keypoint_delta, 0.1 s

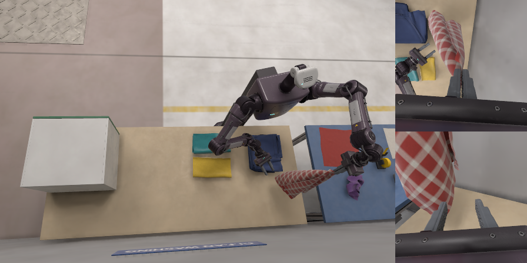R 668 1612 293, 52 30 -80, -84 0 -54, 49. L 829 1144 214, -20 95 -24, 3 -23 -97, 2. Base. Camera 2686, 10 94 33, 99 -10 0

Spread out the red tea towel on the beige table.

R506484485501496501511496503 L500500500500501504500499495 B500500500
